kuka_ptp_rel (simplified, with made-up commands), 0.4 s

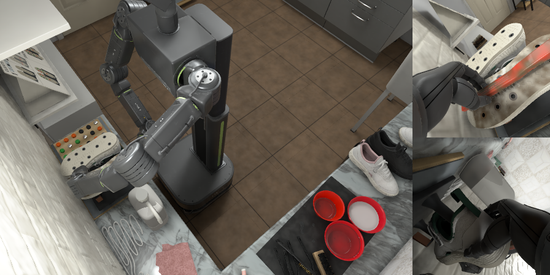R joints 26 18 -105 81 -89 -62 36, 377 55 124, 100 1 7, -1 100 0, 65, tips 13 -2 105, 18 73 105, 4 78 105, -10 79 102, -23 76 91. L joints 91 20 -135 75 -18 31 95, 518 53 192, -4 -1 -100, -1 100 -1, 14, tips 13 -26 105, 20 -51 105, 5 -53 105, -9 -36 47, -18 -35 43. Torso joints 862. Base. Camera 417 661 1271, -30 -39 -87, -79 61 0

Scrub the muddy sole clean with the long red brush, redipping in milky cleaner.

R: PTP_REL {A1 0.06, A2 -0.04, A3 0.03, A4 -0.13, A5 0.05, A6 0.09, A7 0.14}
R: GRIP(49.9)
L: PTP_REL {A1 -7.17, A2 -6.31, A3 5.04, A4 -24.05, A5 2.00, A6 14.86, A7 -4.04}
L: GRIP(0.0)
